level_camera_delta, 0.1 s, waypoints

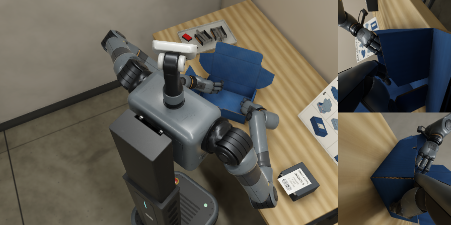R 342 1386 898, 35 72 60, -86 -1 52, 6, tips 17 46 123, 25 68 124, 6 70 124, -15 71 121. L 156 1356 1038, 45 54 71, -84 -2 55, 70, tips 17 -3 123, 27 -89 124, 6 -90 124, -16 -90 121. Base. Camera 2219, -4 84 54, 100 5 0

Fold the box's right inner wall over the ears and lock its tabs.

R501510498503501498494t502513495i500496499m500497500r500497499 L498497498500500500501t500500500i499500500m500500500r500500500 B500500500
